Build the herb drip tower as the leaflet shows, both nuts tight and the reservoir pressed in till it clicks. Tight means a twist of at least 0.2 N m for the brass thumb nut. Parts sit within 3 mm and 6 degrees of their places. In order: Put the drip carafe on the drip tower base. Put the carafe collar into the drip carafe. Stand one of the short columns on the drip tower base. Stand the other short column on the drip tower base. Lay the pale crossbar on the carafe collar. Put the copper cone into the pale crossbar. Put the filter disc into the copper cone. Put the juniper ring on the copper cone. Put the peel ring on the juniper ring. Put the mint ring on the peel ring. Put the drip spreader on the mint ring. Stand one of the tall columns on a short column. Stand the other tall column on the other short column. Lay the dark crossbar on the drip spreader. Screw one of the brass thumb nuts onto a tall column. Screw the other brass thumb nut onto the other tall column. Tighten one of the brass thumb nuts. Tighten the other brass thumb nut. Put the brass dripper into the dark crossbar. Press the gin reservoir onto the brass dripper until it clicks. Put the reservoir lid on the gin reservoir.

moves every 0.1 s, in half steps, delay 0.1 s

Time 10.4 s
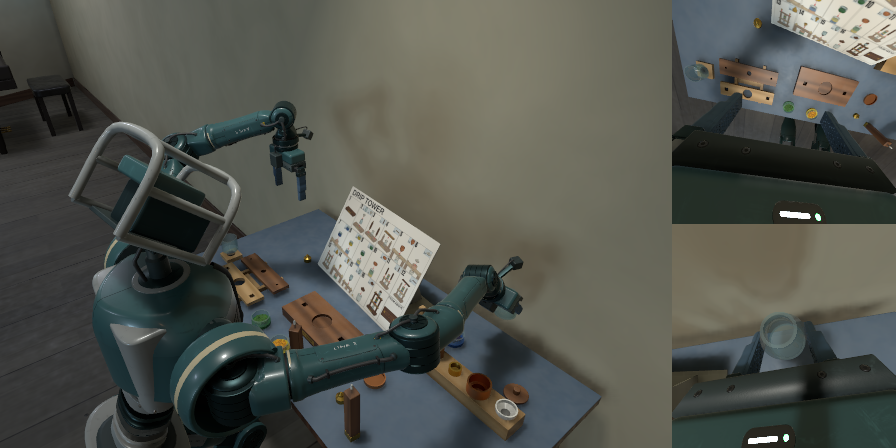C531 R606700472554573542562500421054e531653389 L464648529500600500561500421110e392616525

R471392504500508500500
R452404506500508500500
R423432508500508500500
R405464508499508501500e494448473
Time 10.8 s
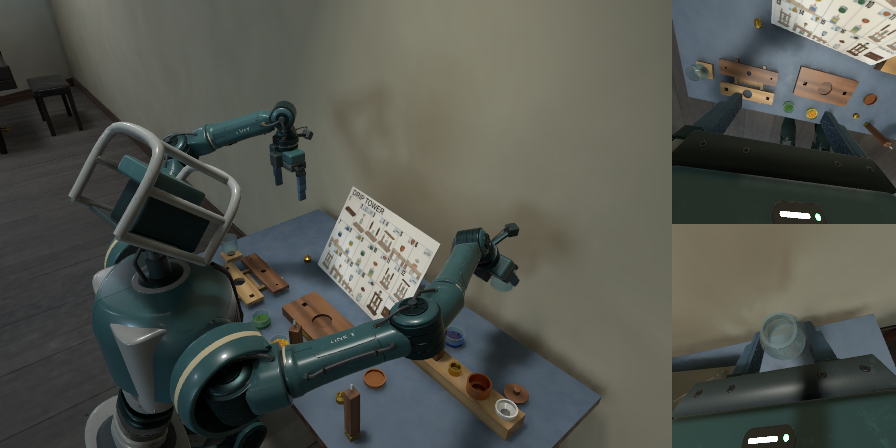C531 R596677473556573539557500418054e531638384 L464648529500600500561500421110e392616525

R392496512499508501500
R389518512500508503500
R389536512501506501500
R392542512501504501500 L500500500
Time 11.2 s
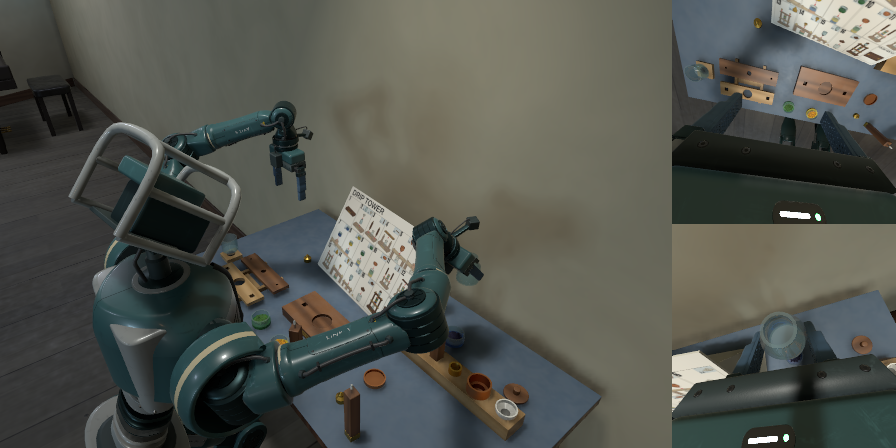C531 R576678475558573536553500415054e530632381 L464648529500600500561500421110e392616525

R392544512499504501500
R392542512499506501500
R393542510500506500500
R395542512500506500500
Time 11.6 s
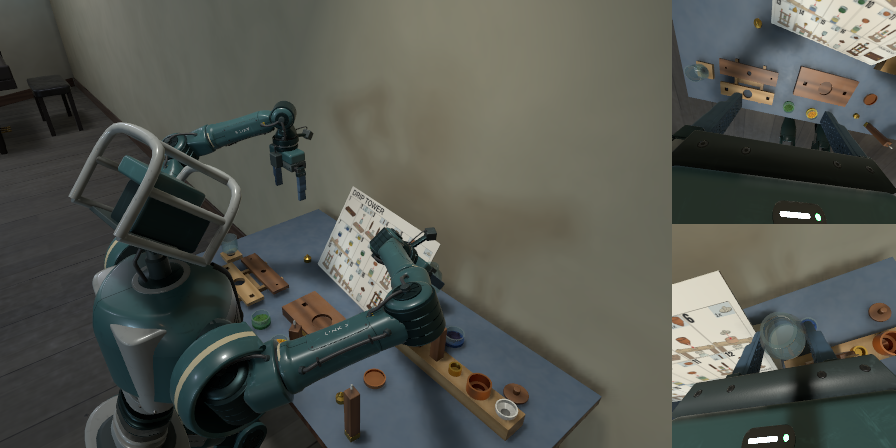C531 R551688478560573534549500413054e529632386 L464648529500600500561500421110e392616525

R395542512
R392542512499504501500
R392542512500506500500
R392540512500506500500
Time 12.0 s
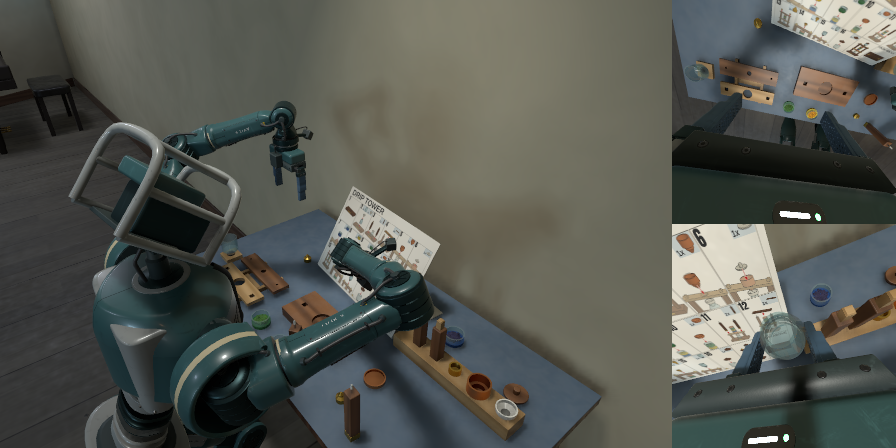C531 R529697481561573531546500411054e525634398 L464648529500600500561500421110e392616525

R393542510500506500500
R395542512e457518574
R395544512500504500500e451520574
R396544511500506500500
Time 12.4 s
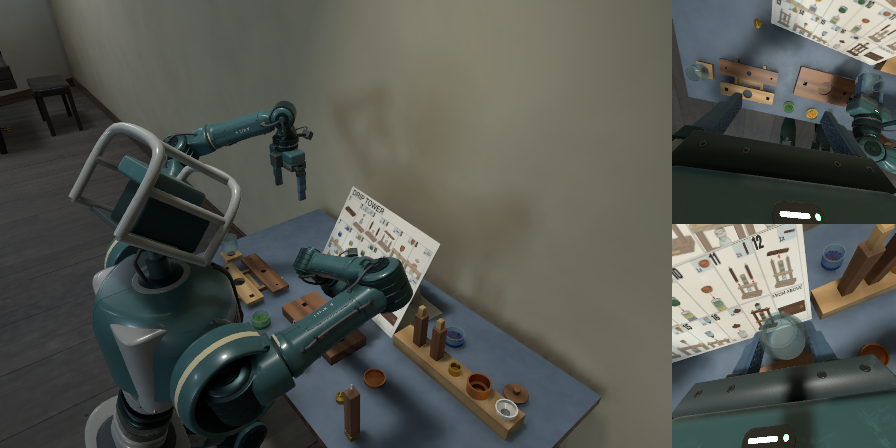C531 R510704483562573529543500410054e520637409 L464647529500600500561500421110e392616525

R400550509500506500500
R406554510500506500500
R432552508
R457542504500502500500
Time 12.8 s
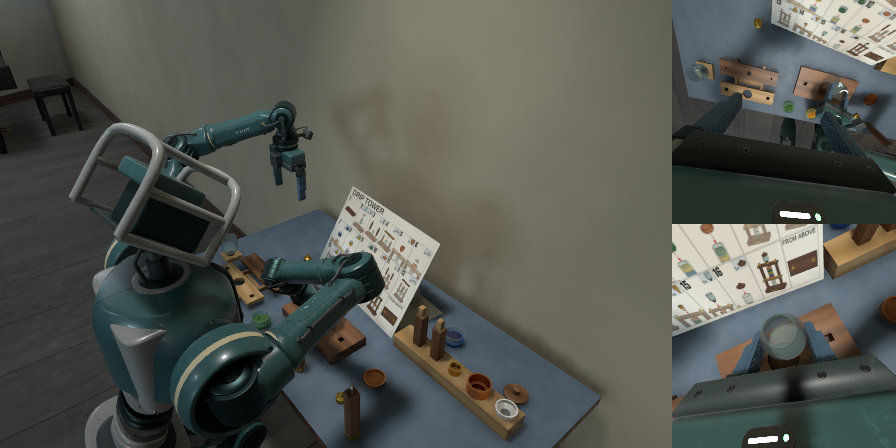C531 R489715485563573526539500408054e508644424 L464648529500600500561500421110e392616525

R482524501
R494510500
hold
hold
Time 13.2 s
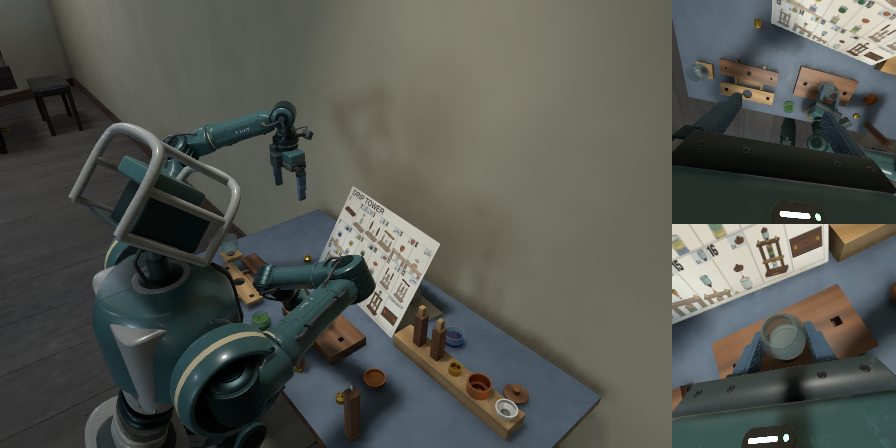C531 R486720486563573526538500408054e504648428 L464648529500600500561500421110e392616525

R496502501
R491504502
R493506504
R499508501
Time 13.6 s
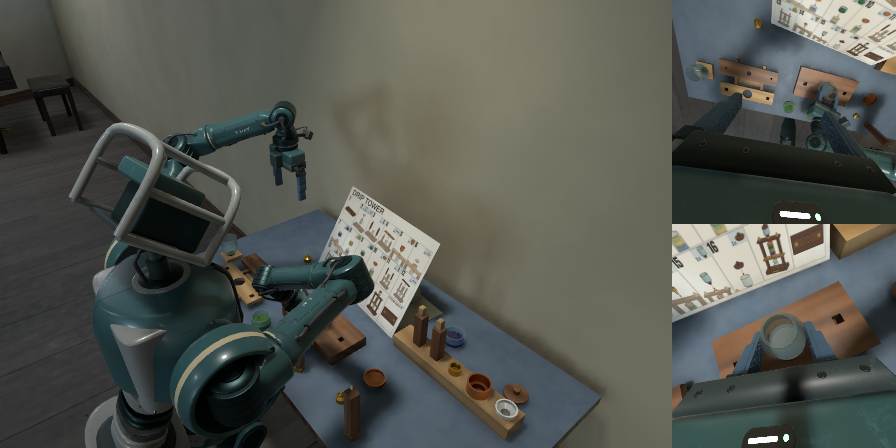C531 R485721486563573526538500408054e503649429 L463648529500600500561500421110e392616525

R500512500
R500514500
R500516500
R500518500
